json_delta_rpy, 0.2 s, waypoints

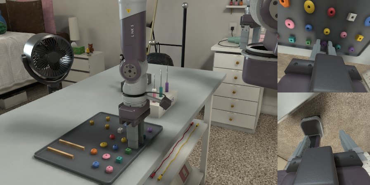R 313 -270 997, 0 0 -100, 0 -100 0, 94. L 334 367 799, -1 0 -100, 31 -95 0, 23. Base. Camera -163 826 1206, 68 -65 -35, -69 -72 -1

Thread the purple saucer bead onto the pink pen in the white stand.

{"right": {"position": {"x": 0.2, "y": -0.2, "z": -0.1}, "rotation": {"roll": 0.0, "pitch": -0.1, "yaw": 0.0}}, "left": {"position": {"x": 0.0, "y": 0.0, "z": 6.0}, "rotation": {"roll": 0.2, "pitch": -0.4, "yaw": -0.1}, "grip": 0.18}, "base": {"forward": 0.1, "left": -0.9, "turn_left": -0.1}}
